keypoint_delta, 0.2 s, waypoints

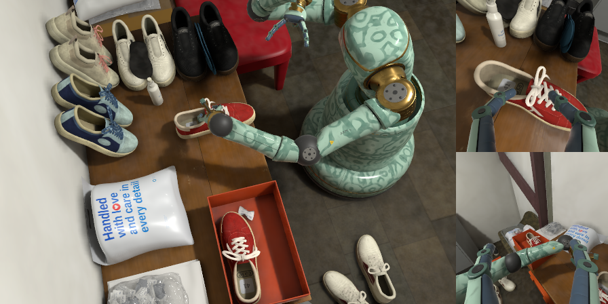R 106 819 668, -31 14 -94, -94 10 33, 83, tips 0 -50 96, 0 49 97. L -121 1112 638, -30 69 66, 85 -12 51, 37, tips 0 24 96, 0 -24 97. Camera 1250, -5 91 41, 100 5 0

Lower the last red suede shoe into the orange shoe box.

R500500500500500500500500500 L498500504510500504500501502t500500500i500500500
